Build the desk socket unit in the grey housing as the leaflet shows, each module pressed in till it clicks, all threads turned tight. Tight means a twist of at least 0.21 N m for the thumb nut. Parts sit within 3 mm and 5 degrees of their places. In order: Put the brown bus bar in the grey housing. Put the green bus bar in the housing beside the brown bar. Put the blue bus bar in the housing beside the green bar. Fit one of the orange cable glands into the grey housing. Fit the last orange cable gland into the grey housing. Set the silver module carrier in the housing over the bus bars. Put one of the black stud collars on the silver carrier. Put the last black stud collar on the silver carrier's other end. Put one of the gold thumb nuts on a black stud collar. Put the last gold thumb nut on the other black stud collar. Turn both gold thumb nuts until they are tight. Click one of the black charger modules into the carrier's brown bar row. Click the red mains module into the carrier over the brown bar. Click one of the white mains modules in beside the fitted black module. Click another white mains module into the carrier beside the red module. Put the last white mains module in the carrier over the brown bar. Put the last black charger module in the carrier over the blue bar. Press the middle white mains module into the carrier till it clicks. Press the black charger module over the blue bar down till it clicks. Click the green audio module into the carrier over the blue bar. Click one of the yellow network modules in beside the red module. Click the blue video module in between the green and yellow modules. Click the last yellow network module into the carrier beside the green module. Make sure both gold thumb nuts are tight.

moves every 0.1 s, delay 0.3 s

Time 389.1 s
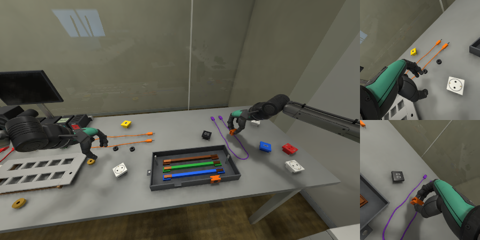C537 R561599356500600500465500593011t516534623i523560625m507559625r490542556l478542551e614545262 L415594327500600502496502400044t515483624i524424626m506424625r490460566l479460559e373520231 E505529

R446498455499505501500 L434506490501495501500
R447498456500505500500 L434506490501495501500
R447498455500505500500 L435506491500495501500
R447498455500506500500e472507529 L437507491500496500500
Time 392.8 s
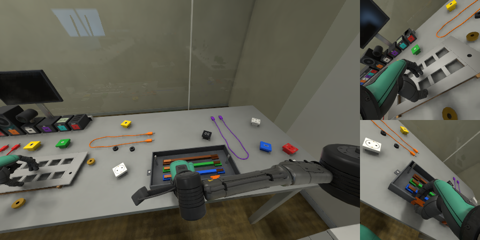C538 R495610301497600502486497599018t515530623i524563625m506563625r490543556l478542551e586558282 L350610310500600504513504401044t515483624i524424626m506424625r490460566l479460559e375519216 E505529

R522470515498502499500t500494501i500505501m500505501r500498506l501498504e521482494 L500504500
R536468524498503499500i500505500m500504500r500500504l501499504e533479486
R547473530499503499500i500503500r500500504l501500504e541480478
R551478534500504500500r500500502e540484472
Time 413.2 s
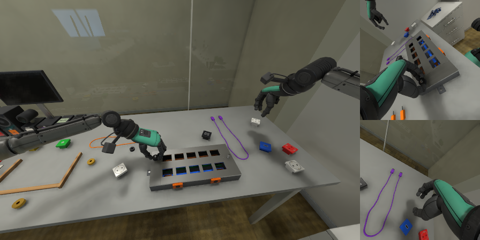C537 R586573360498600501510499600033t515523625i524571625m507571625r490540566l479539560e617537257 L472603326502600499401502487017t516468624i524436625m506436625r490457556l478458551e385548271 E505529

Lt500496499i499502500
Lt500498500i500501500m500501500r500500499l500500499
L500501500t500501500i500499500m500499500
Lt500502500i500499500
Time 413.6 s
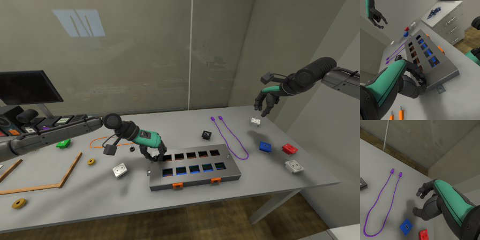C537 R586573360498600501510499600033t515523625i524571625m507571625r490540566l479539560e617537257 L472604326502600500401502487018t516469624i524436625m506436625r490458559l478459553e385548271 E505529

Lt500502500i500498500m500498500
Lt500503500i500497500m500497500
Lt500503500i500496500m500497500
L500498500i500496500
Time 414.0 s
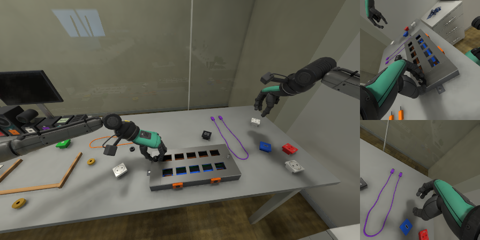C537 R586573360498600501510499600033t515523625i524571625m507571625r490540566l479539560e617537257 L472605326502600499401502487020t516470624i524435625m506435625r490458558l478459552e385548271 E505529

L499495500i500497500
L498483501t500501500i500499500r500500502l501500502
L494472504500498501500t500503500m500498500r500501504l501501504
L480467513500491502500l500501503
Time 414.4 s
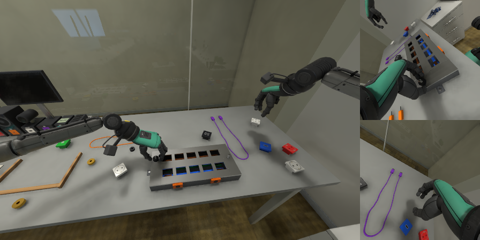C537 R586573360498600501510499600033t515523625i524571625m507571625r490540566l479539560e618537257 L472605326502600499401502487027t516473624i524431625m506432625r490458558l478459552e385548271 E505529

L463472523500483502500r500500504l500500503
L450488531500478501500r500499503l500500502
L445506535500476501500r500500502
L446521534500477501500r500500502l500500502e493497487
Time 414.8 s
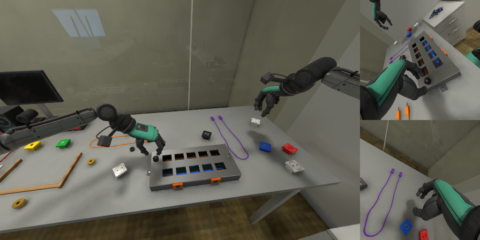C537 R586573360498600501510499600033t515523625i524571625m507571625r490540566l479539560e617537257 L469595328501600500402501483030t516475624i524430625m506431625r490459561l479460556e383545269 E505529

L452527531500479500500e495500490
L466529521501485500500r500501501e498501496
L482528510500492501500r500501501l501501501e500504499
L494517504
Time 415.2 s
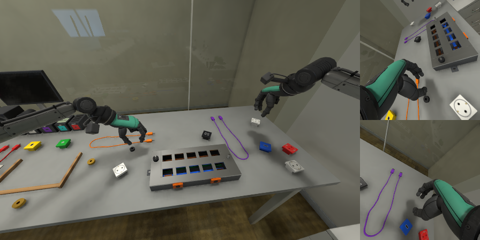C537 R586573360498600501510499600033t515523625i524571625m507571625r490540566l479539560e618537257 L448596341500600499412500452031t515476624i524430625m506430625r490459564l478460558e380543263 E505529

hold
L500501500501500500500
L500500499
hold
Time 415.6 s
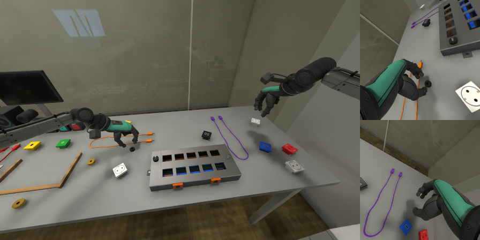C537 R586573360498600501510499600033t515523625i524571625m507571625r490540566l479539560e618537257 L438606347500600499420499440031t515476624i524430625m506430625r490460566l479461560e379544262 E505529

L501501500
L501509500
L501518500
L501521499
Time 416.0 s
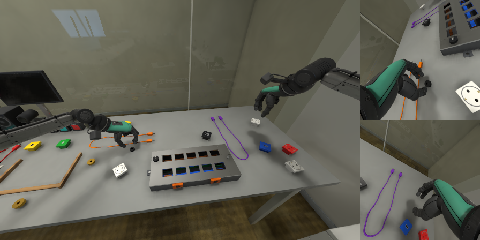C537 R586573360498600501510499600033t515523625i524571625m507571625r490540566l479539560e618538257 L438606347500600500420500440031t515476624i524430625m506430625r490460566l479461560e379544262 E505529

L501517500
L500514500500499500500
L500511500
L500507499
